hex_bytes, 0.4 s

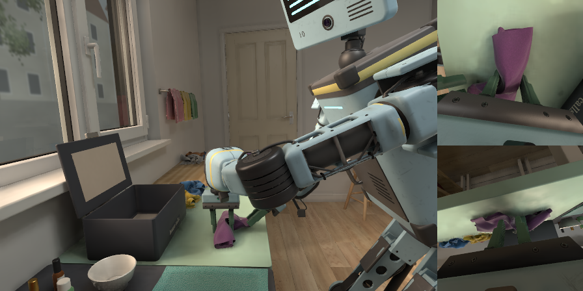R 85 354 794, -74 67 9, -12 0 -99, 23. L -6 372 778, 0 100 0, -99 0 13, 41. Base. Camera 389, -1 14 99, 100 5 0

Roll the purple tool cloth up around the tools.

73D7637347FE8827F6CA97F37F480C800800800A1B800800800
